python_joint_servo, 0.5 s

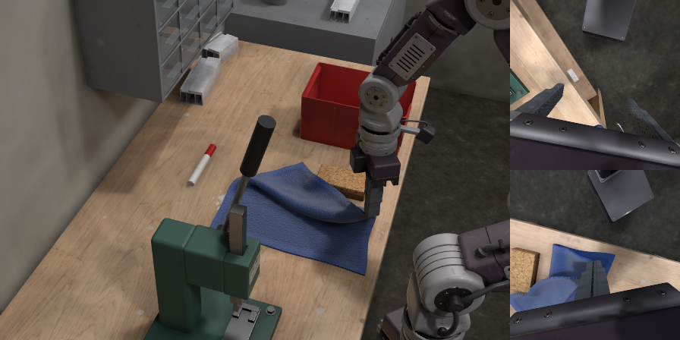R joints 54 28 125 2 30 -38, 237 -420 123, -3 6 -100, 29 95 5, 1. L joints -27 40 77 0 63 28, 459 -21 210, 0 0 -100, 0 100 0, 110. Torso joints 772. Camera 860 313 1031, -34 -67 -66, -90 44 2
right.servo_j([0.935, 0.497, 2.184, 0.030, 0.526, -0.664])
right.gripper.move(0.001)
left.servo_j([-0.480, 0.699, 1.345, -0.001, 1.098, 0.480])
left.gripper.move(0.110)
torso.move(0.772)

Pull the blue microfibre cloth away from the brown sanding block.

right.servo_j([0.877, 0.532, 2.180, 0.027, 0.505, -0.673])
right.gripper.move(0.000)
left.servo_j([-0.479, 0.700, 1.343, 0.000, 1.099, 0.480])
